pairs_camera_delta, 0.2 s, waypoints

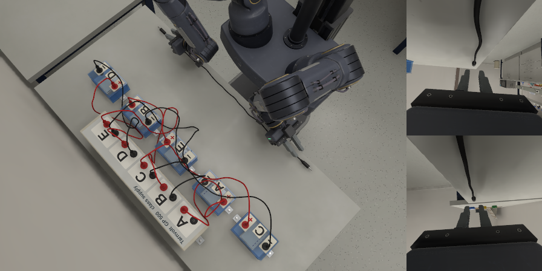R -126 -395 1255, -60 -45 66, -72 67 -20, 21. L 326 53 1120, 60 74 30, 72 -66 20, 21. Base. Camera 1131, 0 -29 -96

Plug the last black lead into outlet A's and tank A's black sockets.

R: position x=+0 y=+0 z=+2 rotation rx=-0.1 ry=+0.1 rz=+0.0 | L: position x=+0 y=+1 z=+2 rotation rx=+0.1 ry=-0.2 rz=+0.0 | base forward=+0 left=+0 turn_left=+0.0
